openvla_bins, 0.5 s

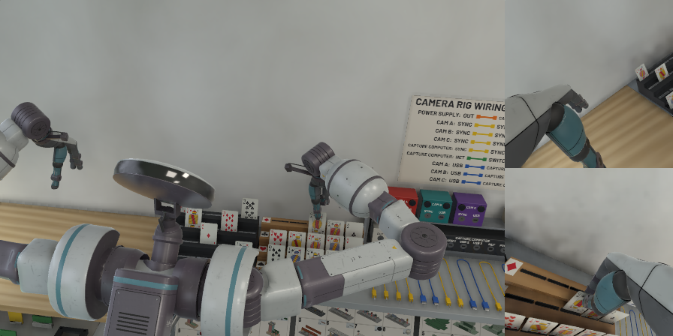R 227 154 1901, 0 96 26, 34 -25 91, 0, tips 21 49 153, 25 65 155, 9 54 86. L -593 19 1772, -4 90 44, -20 42 -89, 119, tips 21 14 152, 30 -130 154, 6 -130 154. Camera 1117, 4 -90 -44

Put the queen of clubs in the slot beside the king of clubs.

127 144 131 128 128 128 0 128 128 128 128 128 128 128 128 128 128 128 128 128 128 128 255 128 128 128 128 128 128 128 128 128
